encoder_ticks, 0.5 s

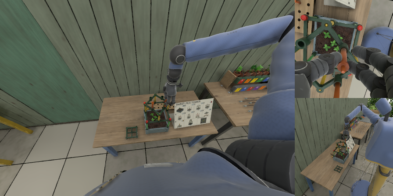R joints 110 53 -119 132 -72 0 -13, 556 -280 451, 0 1 -100, -100 1 0, 10, tips 0 -15 178, 15 24 178, -15 12 179. Torso joints 905. Base. Camera 132 -26 1037, 63 -15 -76, -23 -97 0
3303,2648,693,3555,1225,2053,1904,10,0,-15,178,15,24,178,-15,12,179,905,0,0,2048

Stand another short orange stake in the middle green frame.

3297,2644,678,3551,1239,2039,1901,0,0,-5,174,15,25,178,-15,-4,172,906,0,0,2048
